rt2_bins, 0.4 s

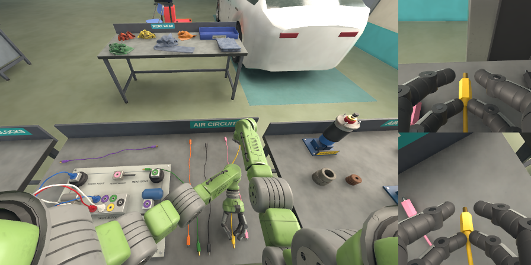R 639 -236 83, 38 -17 -91, -41 -91 0, 19, tips 19 -17 147, 18 18 147, -18 12 147, -18 -5 144. L 163 -145 44, -90 0 -43, 0 100 0, 19, tips 18 17 147, 18 -18 147, -18 -8 146, -18 11 147. Base. Camera 109 1 806, 63 2 -78, 3 -100 0

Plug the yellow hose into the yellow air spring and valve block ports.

0 126 133 134 128 129 142 217 128 128 128 128 128 128 128 128 128 128 128 128 127 129 128 128 128 128 217 128 128 128 128 128 128 128 128 128 128 128 128 128 128 128
